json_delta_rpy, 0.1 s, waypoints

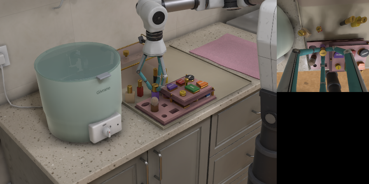R 489 6 80, 1 0 -100, -68 -74 0, 20, tips 0 -16 198, 14 8 198, -14 8 198. Base. Camera -387 1062 879, 58 -63 -51, -75 -66 -4

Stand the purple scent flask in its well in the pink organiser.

{"arm": {"position": {"x": -0.6, "y": 0.6, "z": -4.7}, "rotation": {"roll": 0.0, "pitch": 0.1, "yaw": 1.1}, "grip": 0.03, "thumb": {"thumb_x": 0.0, "thumb_y": 13.9, "thumb_z": -4.8}, "index": {"index_x": -22.9, "index_y": -12.2, "index_z": -9.9}, "middle": {"middle_x": 22.0, "middle_y": -11.2, "middle_z": -9.0}}, "base": {"forward": 0.0, "left": 0.2, "turn_left": 0.0}}
